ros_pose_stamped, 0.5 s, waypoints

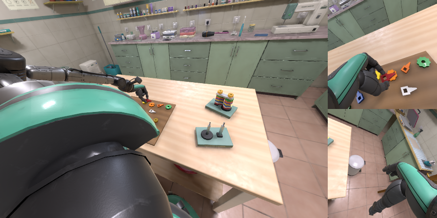R 417 -107 1143, 0 0 -100, 100 0 0, 96, tips 15 -12 123, 21 106 124, 4 106 125, -13 107 122, -28 104 102. L 292 624 875, 16 -19 -97, -76 -65 0, 9, tips 15 -29 124, 15 -62 125, 6 -44 68, -10 -41 60, -22 -40 55. Base. Head 56 38. Camera 108 71 1291, 35 65 -67, 82 -56 -11
right_pose: {position: {x: 0.4171, y: -0.1074, z: 1.1432}, orientation: {x: -0.707, y: -0.707, z: 0.000, w: 0.001}}
right_gripper: {position: 0.0960}
right_thumb: {thumb_x: 0.0150, thumb_y: -0.0120, thumb_z: 0.1231}
right_index: {index_x: 0.0211, index_y: 0.1057, index_z: 0.1242}
right_middle: {middle_x: 0.0040, middle_y: 0.1063, middle_z: 0.1253}
right_ring: {ring_x: -0.0125, ring_y: 0.1067, ring_z: 0.1216}
right_little: {little_x: -0.0281, little_y: 0.1044, little_z: 0.1022}
left_pose: {position: {x: 0.2918, y: 0.6244, z: 0.8755}, orientation: {x: 0.901, y: -0.415, z: 0.115, w: 0.052}}
left_gripper: {position: 0.0094}
left_thumb: {thumb_x: 0.0154, thumb_y: -0.0285, thumb_z: 0.1238}
left_index: {index_x: 0.0155, index_y: -0.0618, index_z: 0.1254}
left_middle: {middle_x: 0.0063, middle_y: -0.0441, middle_z: 0.0680}
left_ring: {ring_x: -0.0102, ring_y: -0.0414, ring_z: 0.0605}
left_little: {little_x: -0.0217, little_y: -0.0403, little_z: 0.0548}
base: {forward: 0.0000, left: 0.0000, turn_left: 0.000}
head: {pan: 0.973, tilt: 0.666}

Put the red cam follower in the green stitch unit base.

right_pose: {position: {x: 0.4169, y: -0.1072, z: 1.1437}, orientation: {x: -0.707, y: -0.707, z: 0.000, w: 0.000}}
right_thumb: {thumb_x: 0.0149, thumb_y: -0.0120, thumb_z: 0.1231}
left_pose: {position: {x: 0.3241, y: 0.5362, z: 0.8957}, orientation: {x: 0.735, y: -0.666, z: 0.094, w: 0.088}}
left_gripper: {position: 0.0000}
left_thumb: {thumb_x: 0.0164, thumb_y: -0.0345, thumb_z: 0.1228}
left_index: {index_x: 0.0163, index_y: -0.0553, index_z: 0.1236}
left_middle: {middle_x: 0.0063, middle_y: -0.0441, middle_z: 0.0657}
left_ring: {ring_x: -0.0100, ring_y: -0.0415, ring_z: 0.0592}
left_little: {little_x: -0.0212, little_y: -0.0407, little_z: 0.0533}
base: {forward: 0.0002, left: 0.0001, turn_left: 0.000}
